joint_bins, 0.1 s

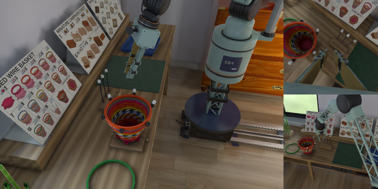R joints 37 34 102 -21 27 41, 681 -570 254, 14 -32 -94, -88 -48 3, 26. Torso joints 161. Base. Camera 1506 -341 859, -74 -15 -66, -20 98 0

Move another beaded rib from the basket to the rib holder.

121 127 132 110 126 156 38 128 128 128 128
